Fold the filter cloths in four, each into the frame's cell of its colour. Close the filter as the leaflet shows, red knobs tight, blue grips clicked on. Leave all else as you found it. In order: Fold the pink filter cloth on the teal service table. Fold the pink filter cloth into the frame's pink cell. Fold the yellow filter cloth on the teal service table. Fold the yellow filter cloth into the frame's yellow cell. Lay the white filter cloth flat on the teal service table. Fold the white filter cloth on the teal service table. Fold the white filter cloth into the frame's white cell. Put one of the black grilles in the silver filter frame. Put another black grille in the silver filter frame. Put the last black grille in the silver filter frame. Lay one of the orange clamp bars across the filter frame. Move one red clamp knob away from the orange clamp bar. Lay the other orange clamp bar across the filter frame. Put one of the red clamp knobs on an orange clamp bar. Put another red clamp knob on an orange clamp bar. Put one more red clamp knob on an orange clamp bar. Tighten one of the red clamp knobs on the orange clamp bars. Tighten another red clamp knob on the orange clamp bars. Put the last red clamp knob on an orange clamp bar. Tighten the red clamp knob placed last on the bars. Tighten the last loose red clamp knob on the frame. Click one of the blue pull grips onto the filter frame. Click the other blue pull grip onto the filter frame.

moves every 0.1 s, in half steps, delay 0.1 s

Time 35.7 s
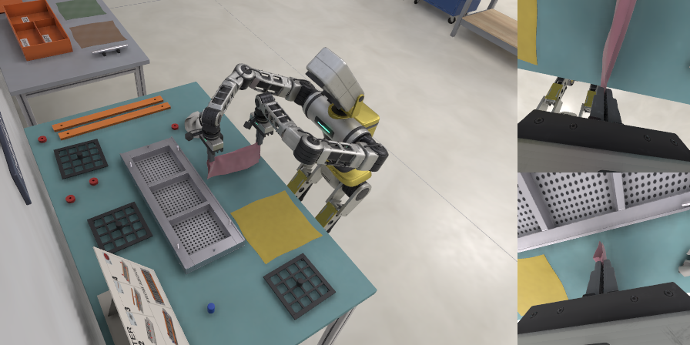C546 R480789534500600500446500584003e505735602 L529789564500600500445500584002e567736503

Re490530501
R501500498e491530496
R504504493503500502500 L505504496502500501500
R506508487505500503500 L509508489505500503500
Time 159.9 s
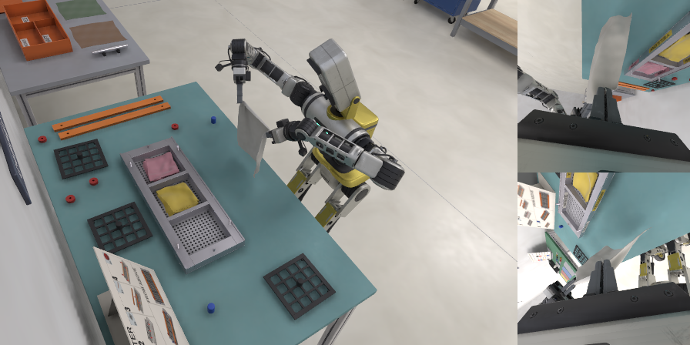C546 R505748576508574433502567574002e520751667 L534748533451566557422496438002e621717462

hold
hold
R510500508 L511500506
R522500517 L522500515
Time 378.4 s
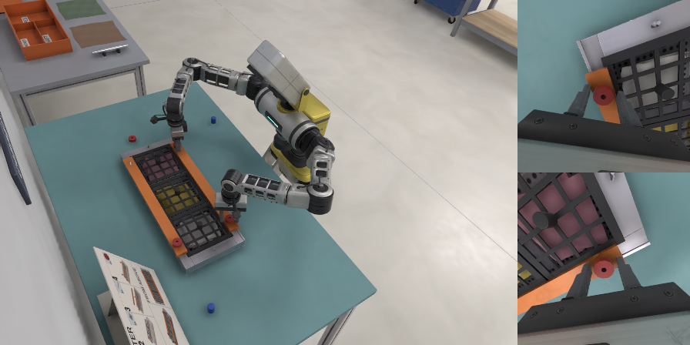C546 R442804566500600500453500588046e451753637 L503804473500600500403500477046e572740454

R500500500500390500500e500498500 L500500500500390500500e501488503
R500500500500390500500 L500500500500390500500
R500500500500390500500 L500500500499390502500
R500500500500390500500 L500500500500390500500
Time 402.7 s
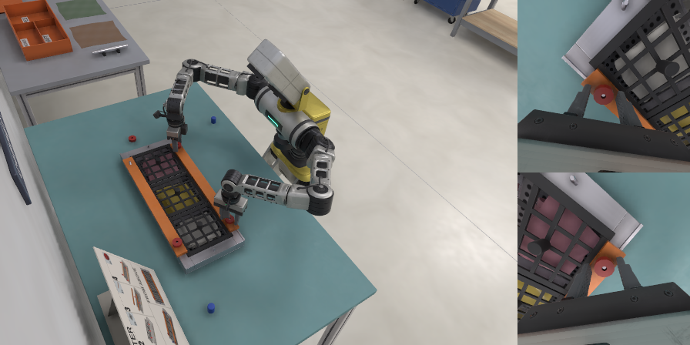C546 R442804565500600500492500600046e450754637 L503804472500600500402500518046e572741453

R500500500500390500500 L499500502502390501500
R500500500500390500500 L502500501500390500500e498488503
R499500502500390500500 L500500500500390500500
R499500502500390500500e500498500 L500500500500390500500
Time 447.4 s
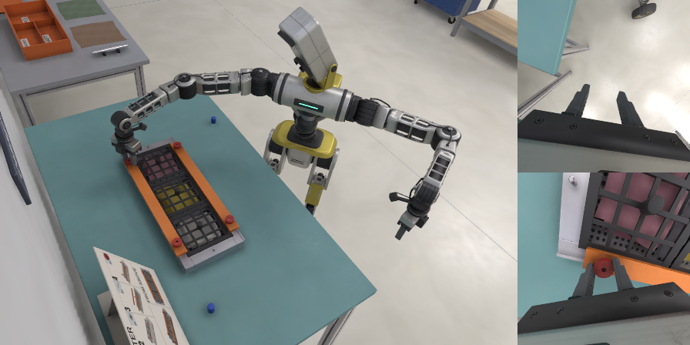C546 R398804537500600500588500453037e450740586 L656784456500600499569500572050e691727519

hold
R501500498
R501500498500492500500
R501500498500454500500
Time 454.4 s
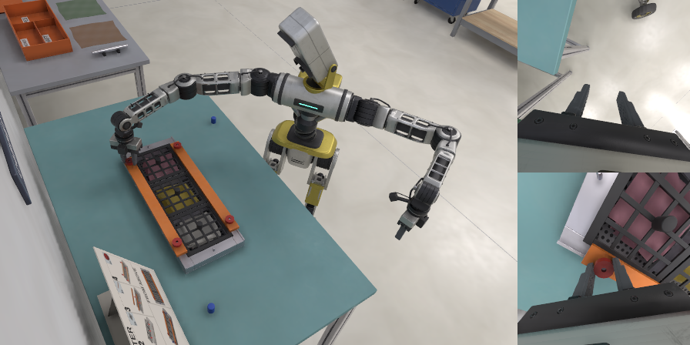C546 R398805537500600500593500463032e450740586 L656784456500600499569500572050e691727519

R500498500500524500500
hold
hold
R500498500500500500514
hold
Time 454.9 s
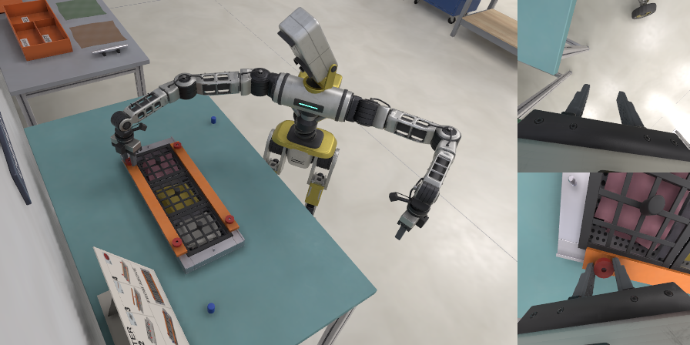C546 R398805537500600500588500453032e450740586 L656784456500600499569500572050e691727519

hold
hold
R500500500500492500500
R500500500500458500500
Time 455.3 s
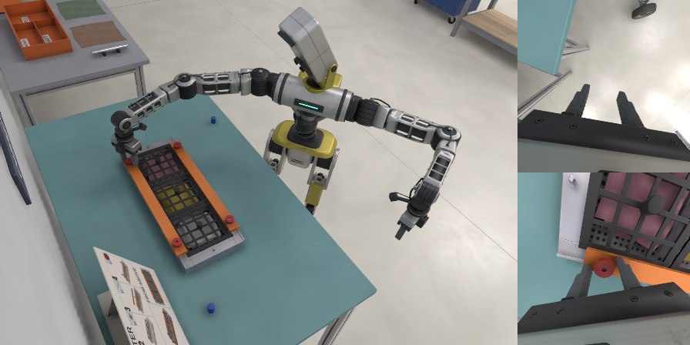C546 R398804537500600500589500454046e450740586 L656784456500600499569500572050e691727519

R500500500500420500500
R500500500500402500500
R500500500500398500500
R500500500500398500500e499496497
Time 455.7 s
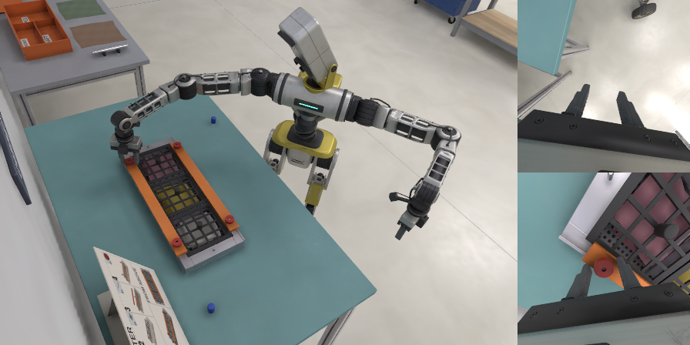C546 R398804538500600500599500510046e450740586 L656784456500600499569500572050e691727519

R500500500500398500500
R500500500500398500500
R500502500500398500500
R500500500500398500500
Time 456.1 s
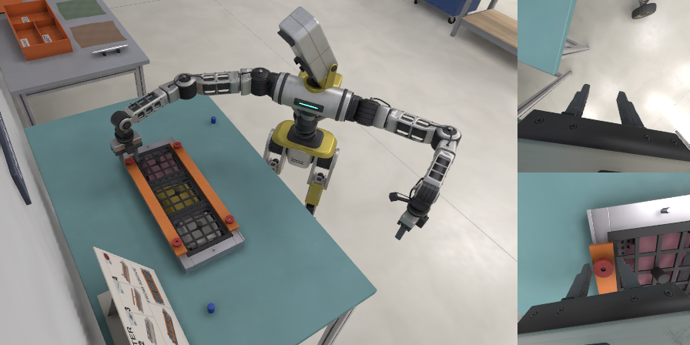C546 R398804538500600500565500576046e450740586 L656784456500600499569500572050e691726519

R500500500500398500500
R500500500500398500500
R500500500500398500500e501494503
R500500500500398500500
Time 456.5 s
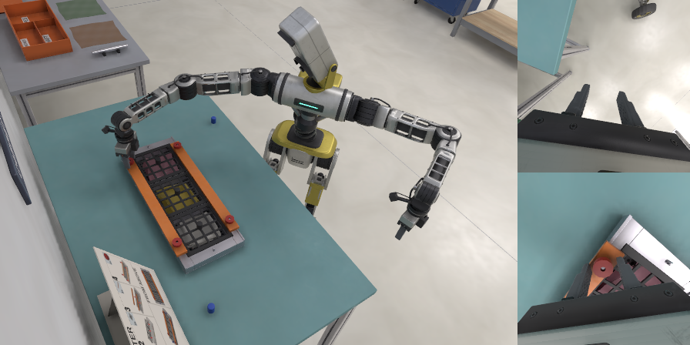C546 R398804537500600500494500600046e450740586 L656784456500600499569500572050e691726519

R500500500500398500500
R500500500500398500500
R500500500500400500500
R500500500500400500500
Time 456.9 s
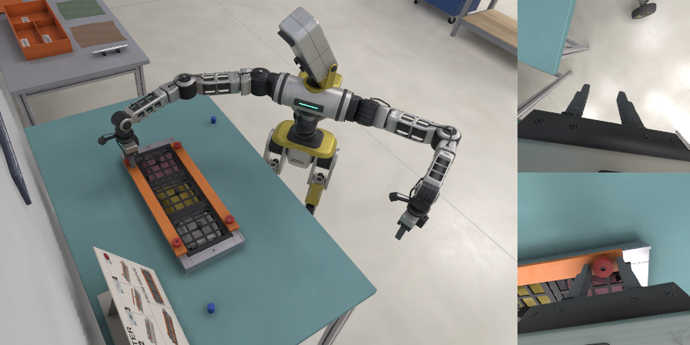C546 R398804537500600500427500568046e450740586 L656784456500600499569500572050e691726519

R500500500500398500500
R500500500500398500500e500494500
R500500500500398500500
R500500500500398500500
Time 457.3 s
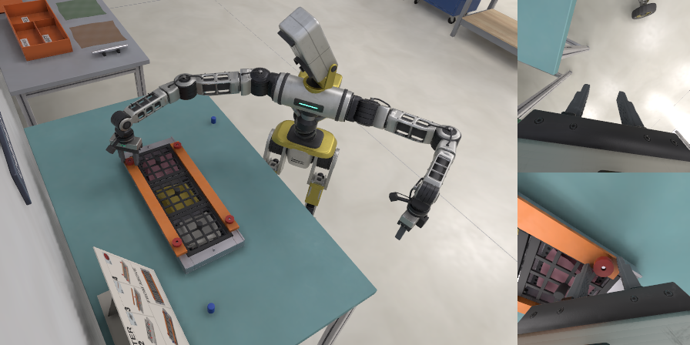C546 R398804538500600500400500499046e450740586 L656784456500600499569500572050e691727519

R500500500500404500500
R500500500500440500500
hold
hold
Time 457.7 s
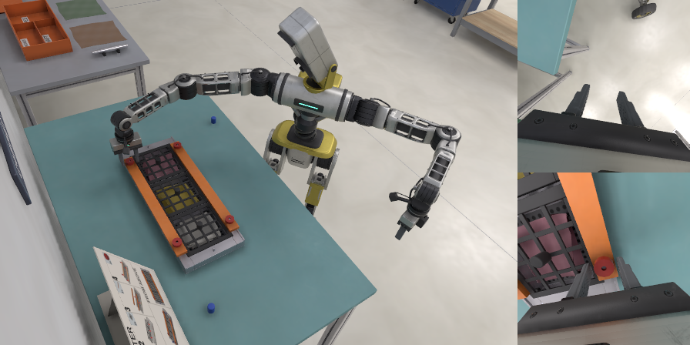C546 R398804538500600500415500447046e450740586 L656784456500600499569501572050e691727519

R500500500500500500500
R500500500500500500474
hold
hold
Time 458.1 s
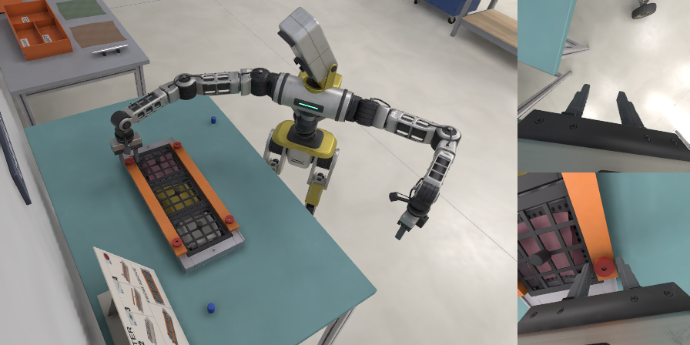C546 R398804537500600500415500447032e450740586 L656784456500600499569500572050e691727519

hold
hold
hold
R502500501500544500500
R502500501500588500500
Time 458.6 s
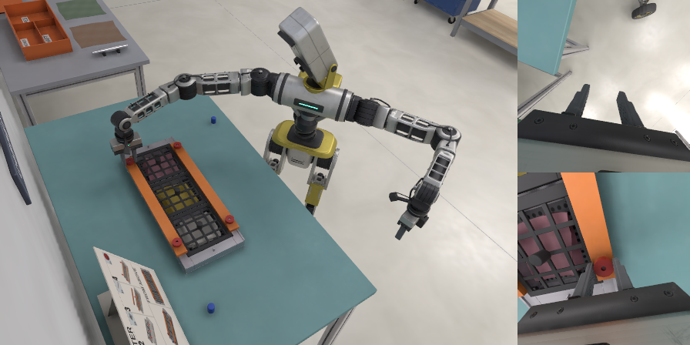C546 R398804537500600500409500458032e450740586 L656784456500600499569500572050e691727519

R500500500500604500500
R500500500501606498500e502494497
R500500500501606498500
R500500500501606498500
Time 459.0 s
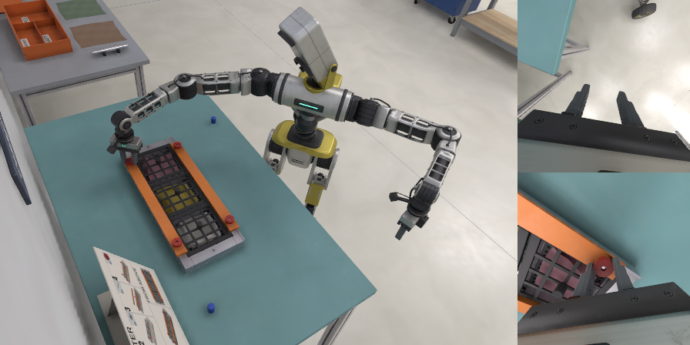C546 R398804537500600500406500534032e450740586 L656784456500600499569501572050e691727519

R500500500501606498500
R499500502500608500500
R499500502500608500500
R499500502500606500500
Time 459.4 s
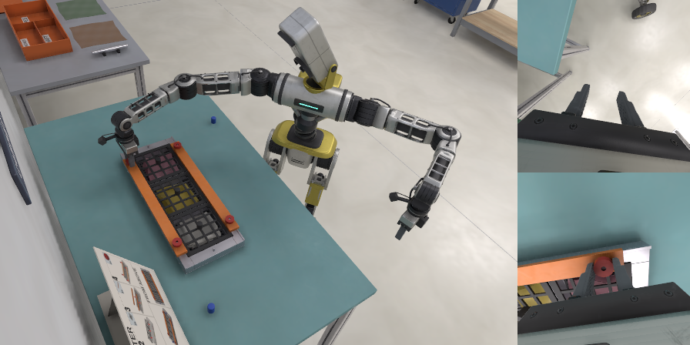C546 R398804537500600500459500591032e450740586 L656784456500600499569500572050e691727519

R499500502500606500500e497494496
R499500502500606500500
R499500502500606500500
R499500502501600498500
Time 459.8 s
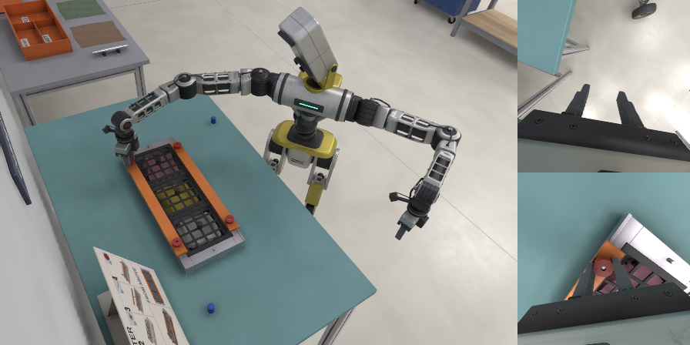C546 R398804537500600500534500594032e450740586 L656784456500600499569500572050e691727519

R499500502501566498500
hold
R499500502500508500500
hold
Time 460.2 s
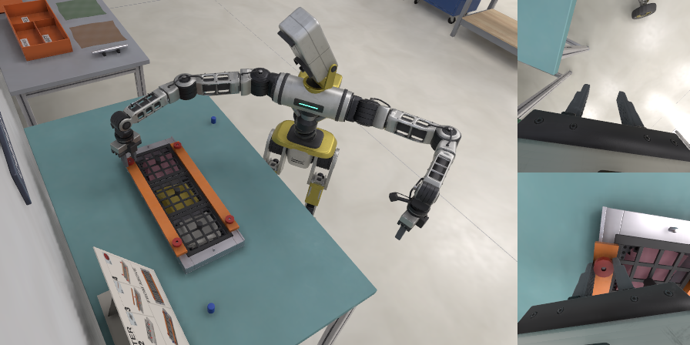C546 R398804537500600500559500581032e450740586 L656784456500600499569500572050e691727519

R499500502500506500500
R499500502500520500500
R499500502500536500500
R501500503502544501500
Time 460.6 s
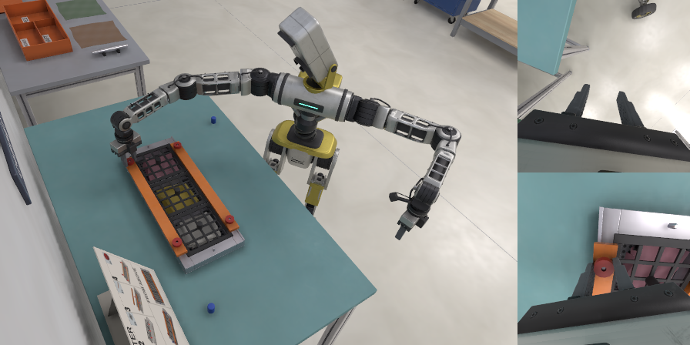C546 R398804537500600500568500573033e450740586 L656784456500600499569500572050e691727519

R502500501502542501500
R502500501500528500500
hold
hold
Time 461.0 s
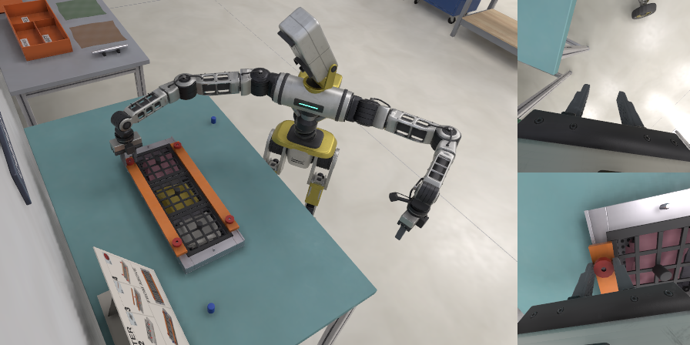C546 R398804537500600500582500558033e450740586 L656784456500600499569500572050e691727519

R502500501500500500517
hold
hold
hold
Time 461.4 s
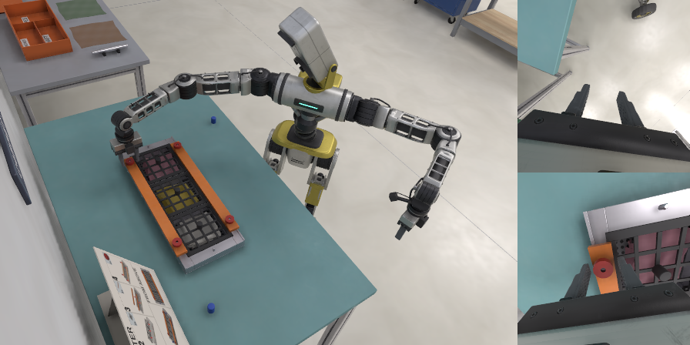C546 R398804538500600500582500558050e450740587 L656784456500600499569501572050e691727519

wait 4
R499498497
hold
hold
hold
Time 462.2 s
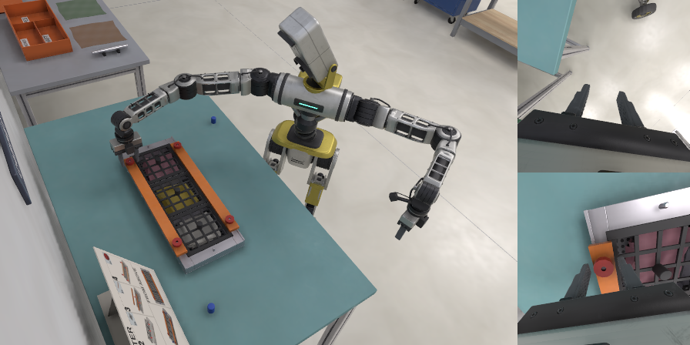C546 R398804537500600500582500558050e450740586 L656784456500600499569500572050e691727519

R500478500500492500500
R500456500500484500500
R505448498500474500500
R511454497500468500500
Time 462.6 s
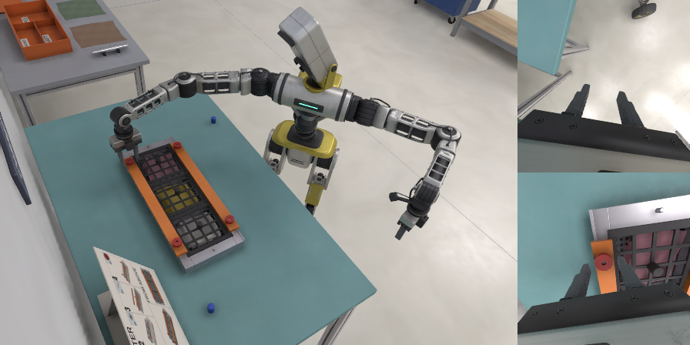C546 R398797537500600500575500567050e450738587 L656784456500600499569501572050e691727519

R524462493500464500500e497480517 Le500502500
R539466487500462500500
R558472482500462500500
R574478477501462498500
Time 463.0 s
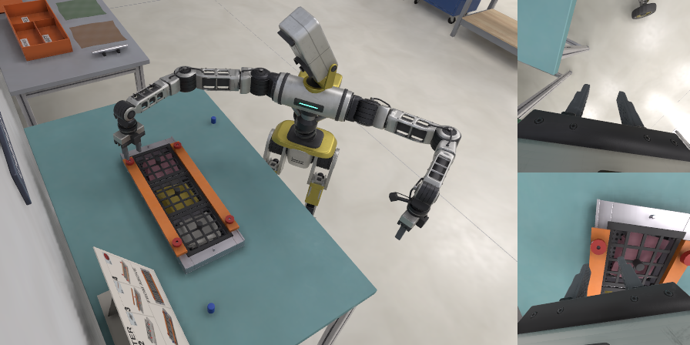C546 R407789534500600499553501585050e450735593 L656784456500600499569500572050e691727519

R591482472501462498500
R598486467500462500500
R583494473500470500500
R558498482501482498500
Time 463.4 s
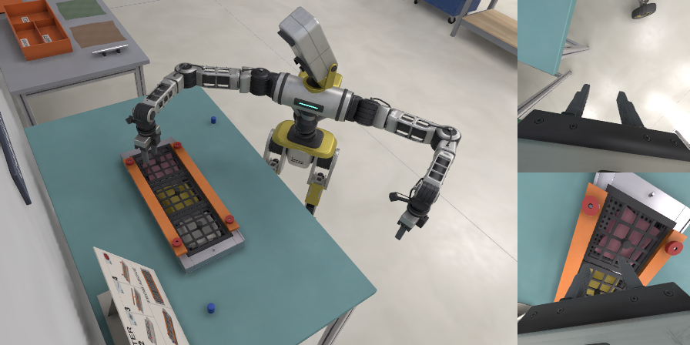C546 R426786528499600500529500596050e449734597 L656784456500600499569500572050e691727519

R530500491501492498500
R511502497
hold
hold
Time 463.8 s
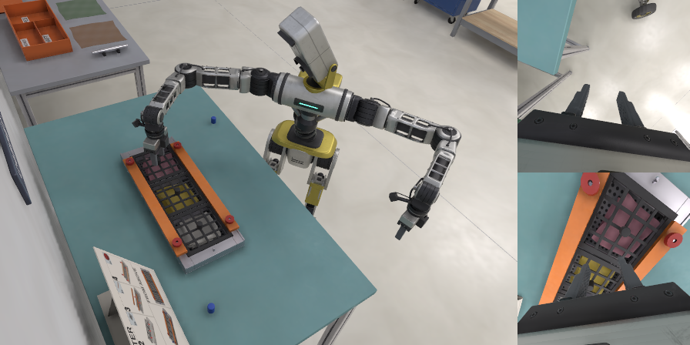C546 R430786527500600500525500597050e449735596 L656784456500600499569500572050e691727519

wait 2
B500500498
B500500493
B500500485
B500500477
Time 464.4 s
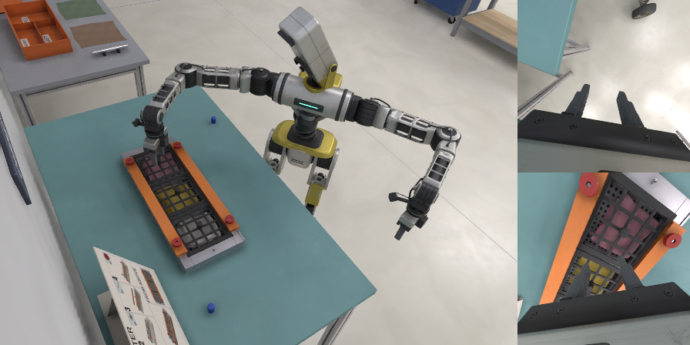C546 R429786529500600500527500596050e450735599 L654784455500600499570501571050e689727517

R499500502 L498500499 B500500469
B500500462
B500500456
B500500449
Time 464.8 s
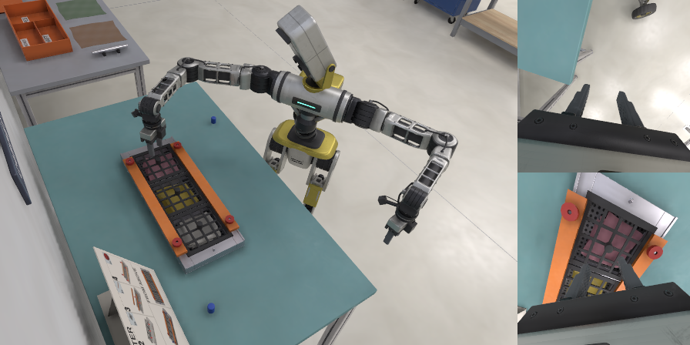C546 R423786545500600500536500593050e451735614 L640784448500600500577500564050e680727505

R499500502 L498500499 B500500443
B500500437
B500500432
B500500428
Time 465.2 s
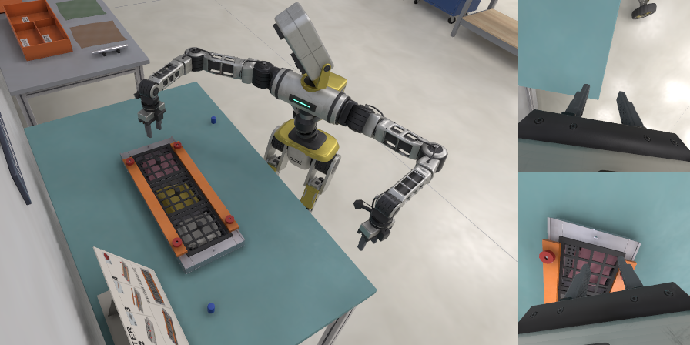C546 R418786574500600500552500585050e458735638 L614784439500600500587500549050e663727488

B500500424
R500500502 B500500421
B500500419
B500500417
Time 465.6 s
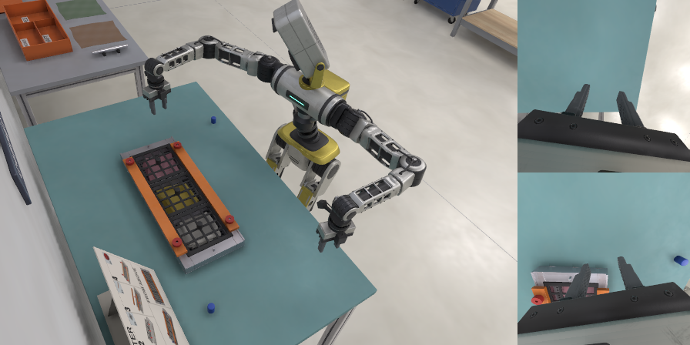C546 R419786612500600500571500571050e473735665 L578784436500600500596500527050e636727471

L498500500 B500500416
B500500417
B500500418
B500500419
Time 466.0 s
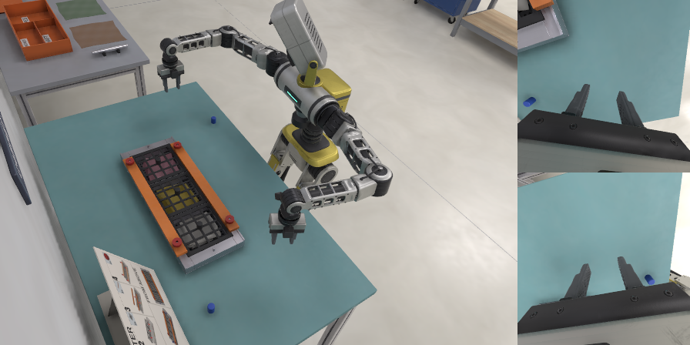C546 R429786652500600500586500551050e495735690 L539784442500600500600500502050e605726461

B500500420
B500500423
B500500427
L502500499 B500500432
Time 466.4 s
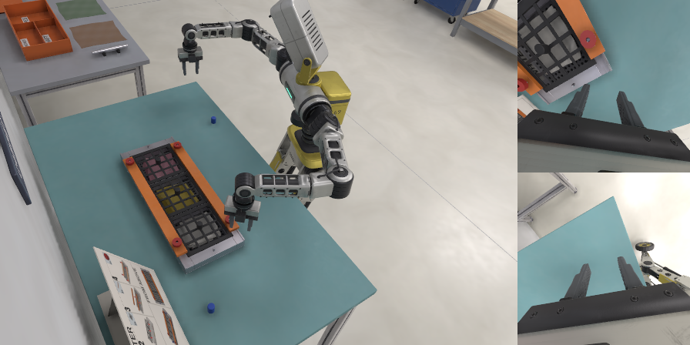C546 R448786686500600500596500529050e521735707 L505784456500600500598500479050e574726459

B500500437
R499500498 B500500442
B500500448
B500500455
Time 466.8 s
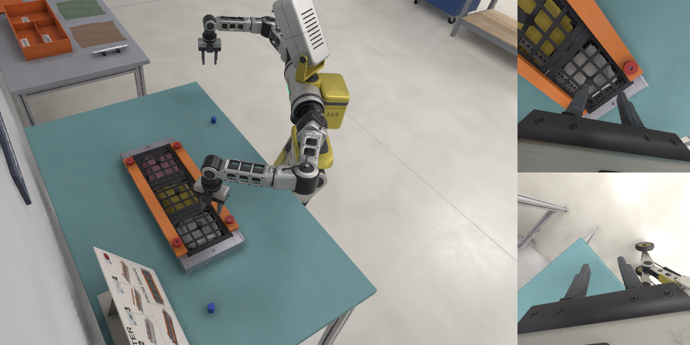C546 R468786709500600500599500511050e542735716 L482784472500600500592500461050e551727462

L502500499 B500500462
R499500499 B500500469
B500500476
L501500499 B500500484
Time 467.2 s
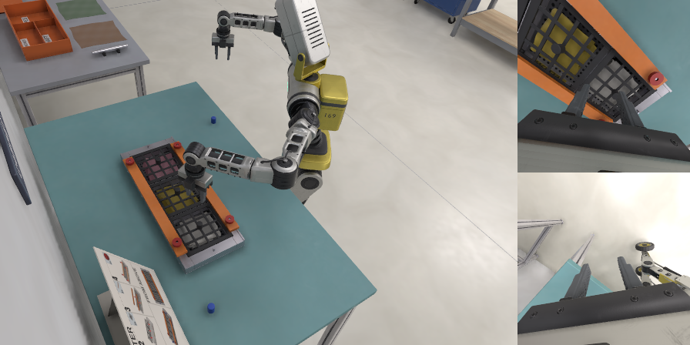C546 R482786720500600500600500500050e555735719 L470784483500600500587500451050e539727466

R499498499 B500500492
L501500499
hold
hold
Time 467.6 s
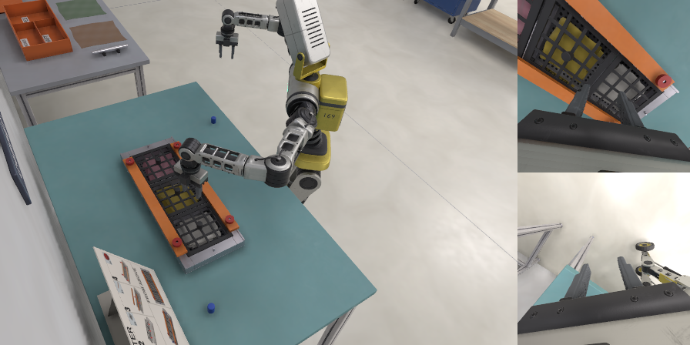C546 R484786722500600500600500498050e556735719 L467784485499600500586500449050e537727466

hold
E502500
E516500
E540500
E572500
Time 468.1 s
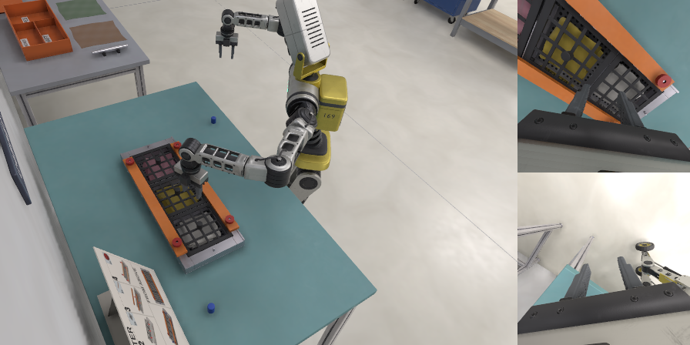C546 R484786722500600500600500498050e556735719 L468784485499600500586501449050e537727466

E603500
E629500
E647500
E656500
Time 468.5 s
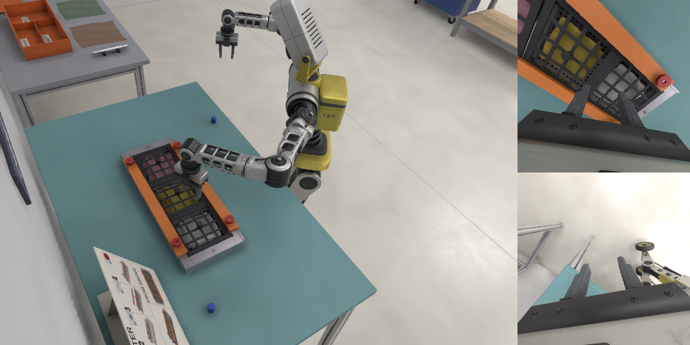C546 R484786722500600500600500498050e556735719 L468784485499600500586501449050e537727466

E657500
E648500
E630500
E604500
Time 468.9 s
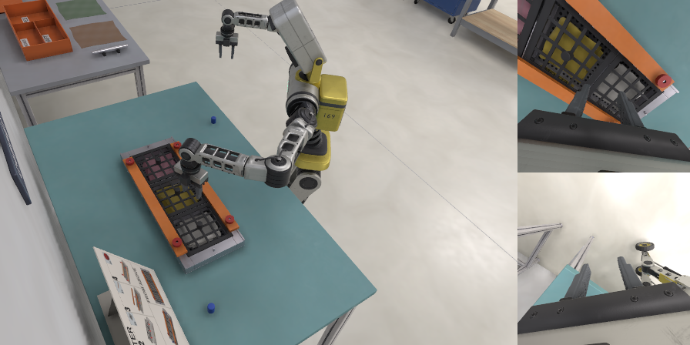C546 R484786722500600500600500498050e556735719 L468784485499600500586500449050e537727466

E572500
hold
hold
hold
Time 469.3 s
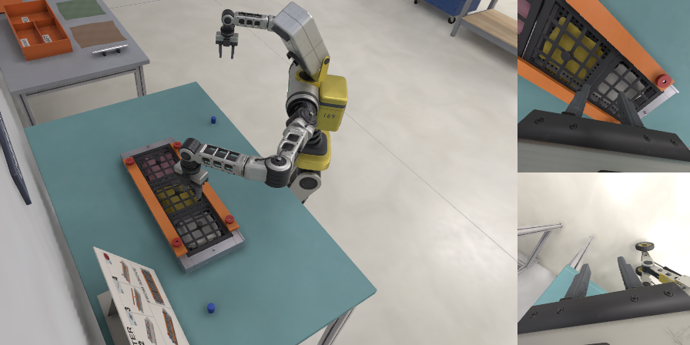C546 R484786722500600500600500498050e556735719 L468784485499600500586501449050e537727466

hold
hold
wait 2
R499500482500490500500 L498502486500490500500
R497500460500480500500 L496502472500480500500
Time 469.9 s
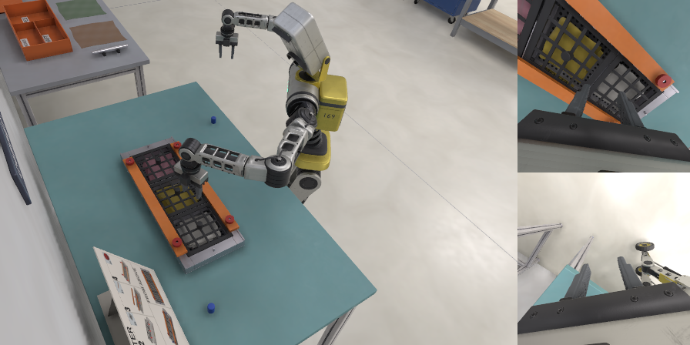C546 R484786722500600500600500498050e556735719 L467784485499600500586500450050e537727466

R497500440500472500500 L495504459500472500500
R497500430500466500500 L494506454500466500500
R496502425500464500500 L493508452500464500500
R494502424500464500500 L492508454500464500500
